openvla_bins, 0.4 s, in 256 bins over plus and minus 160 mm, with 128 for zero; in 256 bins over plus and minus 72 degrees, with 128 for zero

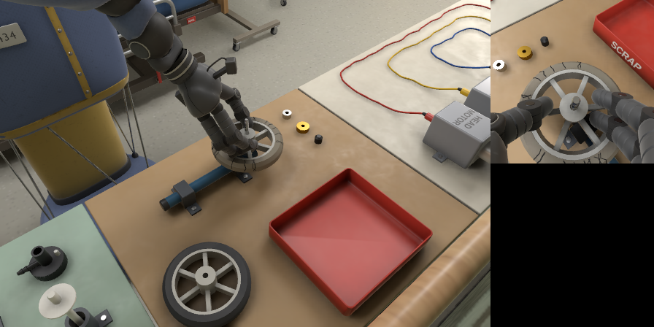R -1 -63 763, 59 55 59, -5 75 -65, 46, tips 0 -35 177, 15 33 178, -15 33 178. Camera 1384, -2 -66 -75

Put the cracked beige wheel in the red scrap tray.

128 128 128 128 128 128 50 128 133 128 128 123 128 128 123 128
